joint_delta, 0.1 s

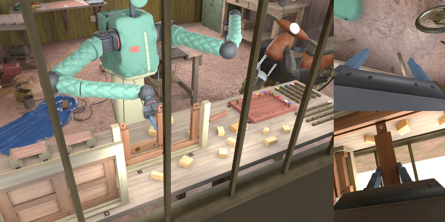R joints 84 53 -94 116 22 -67 85, 869 -243 196, 86 -7 -50, 8 100 0, 43. L joints 87 15 79 124 86 102 41, 247 767 283, 0 0 -100, 0 100 0, 110. Torso joints 659. Base. Camera 1906 -812 1038, -73 43 -54, 51 86 0

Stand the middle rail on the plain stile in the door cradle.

R499499493498493503506490 L499500502500502499500500 T502 B500500500
